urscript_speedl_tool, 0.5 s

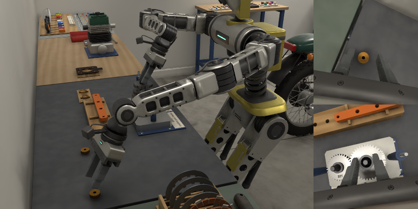R -61 498 1315, -48 87 -15, -29 1 96, 30. L -184 585 784, -45 87 -22, -45 0 90, 48. Base. Camera 648, -1 42 91, 100 1 0

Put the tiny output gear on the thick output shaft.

speedl(in_tool([-0.010, 0.000, 0.017, 0.00, 0.00, 0.00]), a=5) # right
rq_move(160) # right
speedl(in_tool([0.000, 0.000, 0.000, 0.00, 0.00, 0.00]), a=5) # left
rq_move(144) # left
set_base([0.000, 0.000, 0.000])
